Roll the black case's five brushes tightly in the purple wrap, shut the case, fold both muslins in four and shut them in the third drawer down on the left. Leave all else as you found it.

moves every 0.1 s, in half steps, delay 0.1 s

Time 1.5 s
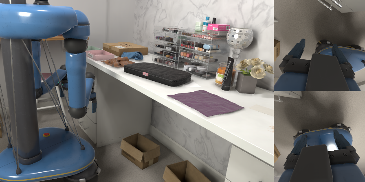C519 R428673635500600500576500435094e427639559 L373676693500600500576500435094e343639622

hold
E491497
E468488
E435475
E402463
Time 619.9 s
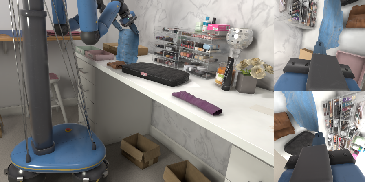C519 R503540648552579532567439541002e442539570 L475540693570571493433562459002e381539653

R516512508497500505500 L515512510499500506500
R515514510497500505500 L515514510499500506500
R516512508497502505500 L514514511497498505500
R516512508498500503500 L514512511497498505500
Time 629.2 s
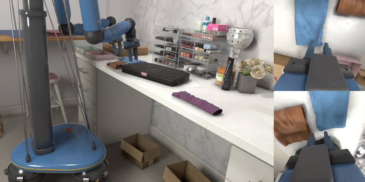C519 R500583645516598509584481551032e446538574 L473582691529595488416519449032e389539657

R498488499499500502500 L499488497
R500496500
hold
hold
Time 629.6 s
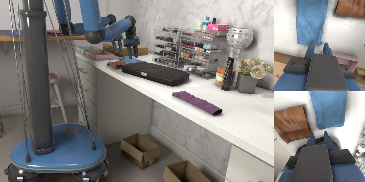C519 R500580645515598509584482551032e447538575 L473580690528595487416518449032e389539658

R506496483499500502512 L513498499499486506538
R513490468 L524498496497472512500
R516490463498500503500 L528498496496466514500
R516490460498500503500 L527498495496466514500
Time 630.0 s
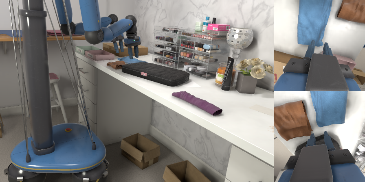C519 R501579642515599508584483552032e447538574 L476579690525596489421514440032e392538659

R514492462498500503500 L527498495497466512500
R513490464498500503500 L528498494497466512500
R514490462498500503500 L525498494496466514500
R514490462498500503500 L525496494496466514500
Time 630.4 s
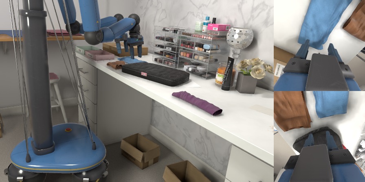C519 R504577633512599507584486552044e447538571 L482579689518598492439504421070e400537661

R516490463498500503500 L528496494497466512500
R516490463498500503500 L528498494497468512500
R514490462498500503500 L526498493496468514500
R512490465498502503500 L526498493497466512520
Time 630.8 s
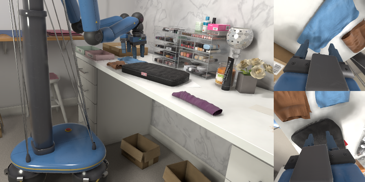C519 R508575625509599506585489552044e447539569 L488579687510599493461497408070e409534663

R508494479 L521502492499466509500
L520508491501466506500
L518510490502466504500
L518510490503466502500
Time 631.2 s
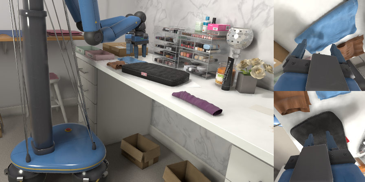C519 R510573620507600505585491551044e447539569 L493580686504600493487494401090e416532664

L518510490502468501500
L518510490501468503500
L518510490502466504500
L518510490503466502500
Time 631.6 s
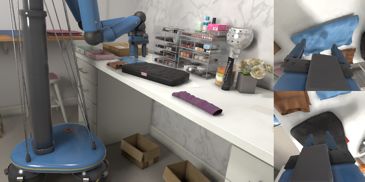C519 R510573620507600505585491551044e447539569 L497582683503600496513495401090e419530664

L518510490503466502500
L518510490502468504500
L518510490502468504500
L518512490502468501500
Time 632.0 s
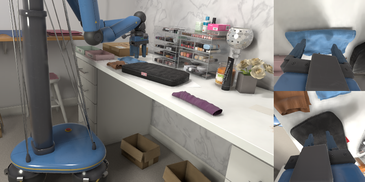C519 R510573620507600505585491551044e447539569 L501585681501600499538498408090e423528663

L509520494500480500500
L502528497
L500532500
L500528500
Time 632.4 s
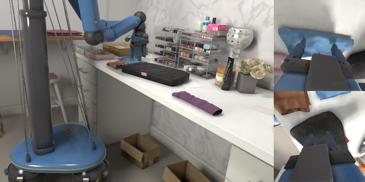C519 R510574620507600505585491551044e447539569 L504589680500600499552499415090e426527663

L500516500
hold
L498500499
hold
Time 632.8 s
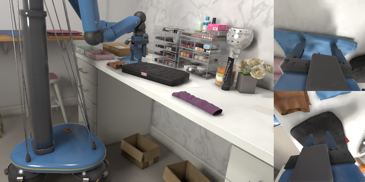C519 R510573620507600505585491551044e447539569 L504593680500600499552499415090e426527663

hold
hold
L500502500
L500506500
L500508500
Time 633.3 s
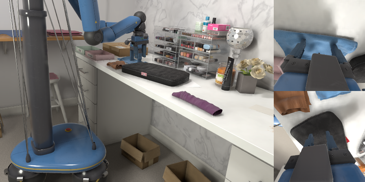C519 R510573620507600505585491551044e447539569 L504593680500600499552499415090e426527663

L500508500
L500510500
R500500500 L500510500500500500500
L500508500
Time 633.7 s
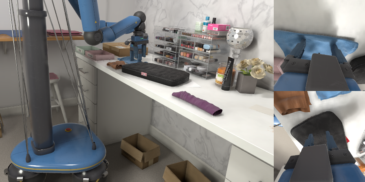C519 R510573620508600505585491551044e447539569 L504594680500600500552500415090e426526663

hold
hold
hold
hold
hold
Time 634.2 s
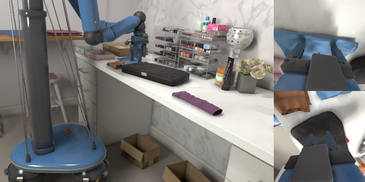C519 R510573620507600505585491551044e447539569 L504594680500600500552500415090e426526663

L498510503500502500500
L498510511500506500500
L498508518500508500500
L499508521499510502500
L497510520499510502500
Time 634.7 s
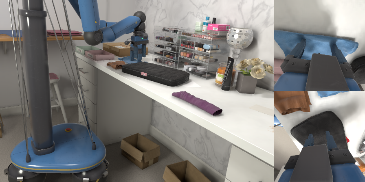C519 R510573620507600505585491551044e447539569 L504594682500600500548500412090e426526663

L497508520500508500500
L497508520500508500500
L497508520500510500500
L497508520500512500500
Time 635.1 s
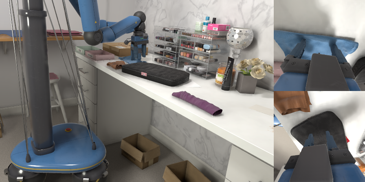C519 R510573620507600505585491551044e447539569 L504594686500600500542500409090e427525665

L497508517499512502500
L496508514499514502500
L496508514500516500500
L496508514500516500500
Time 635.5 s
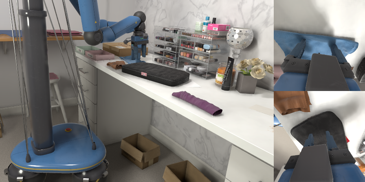C519 R510573620507600505585491551044e447539569 L504594689500600500532500405090e428525666

L496506514500516500500
L496506514500516500500
L496508514499516502500
L496508514499516502500
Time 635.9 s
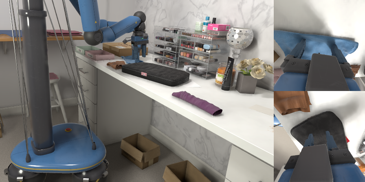C519 R510573620507600505585491551044e447539569 L503594692500600500521500402090e428525667

L496506514500516500500
L495506511500512500500
hold
hold
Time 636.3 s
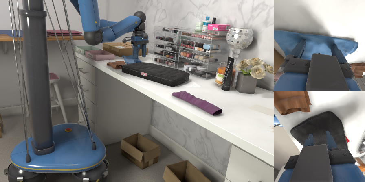C519 R510573620507600505585491551044e447539569 L503594694500600500511500401090e428524668

hold
L497508501499504502500
L497508501499510502500
L497508501500516500500
L497506501500518500500
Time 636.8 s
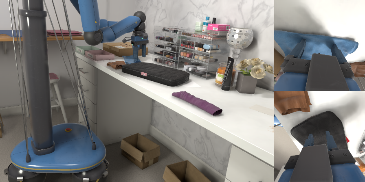C519 R510573620507600505585491551044e447539569 L503594694500600500506500400090e428524669

L498508499499516502500
L498508499499516502500
L498508499500518500500
L498508499500518500500
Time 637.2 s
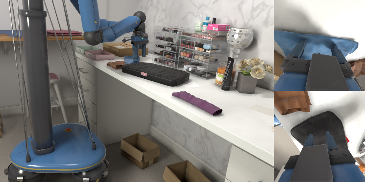C519 R510573620507600505585491551044e447539569 L503594694500600500494500400090e428524669

L498508499499516502500
L496508500499516502500
L496508500500518500500
L498508499500518500500
